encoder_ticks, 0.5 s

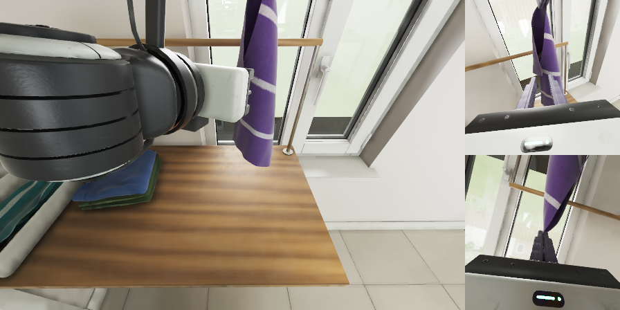R joints 147 20 -103 96 -109 76 73, 569 -63 529, 96 -4 -28, 0 99 -14, 2. L joints 112 30 -83 136 -140 87 91, 475 1 360, 91 -33 -25, -34 -94 0, 32. Torso joints 272. Base. Head 0 42. Camera 154 0 468, 74 0 -67, 0 -100 0
3723,2281,872,3145,810,2908,2880,2,3325,2387,1100,3591,458,3033,3081,32,272,0,0,2048,2048,2526

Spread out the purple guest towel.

3723,2281,872,3145,810,2908,2880,0,3325,2387,1099,3591,459,3033,3081,32,272,0,0,2048,2047,2526
